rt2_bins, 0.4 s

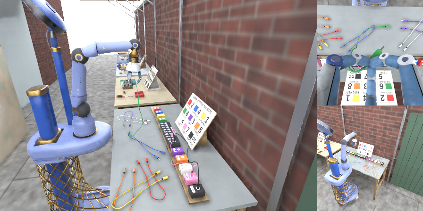R 399 8 1275, -12 1 -99, 48 87 -5, 0, tips 0 -7 133, 6 4 129, -7 7 133. Base. Camera 344 -1199 1618, 17 91 -38, 98 -19 -2

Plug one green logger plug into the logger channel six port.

0 123 118 218 97 104 192 254 128 128 128 128 128 128 128 128 128 128 128 128
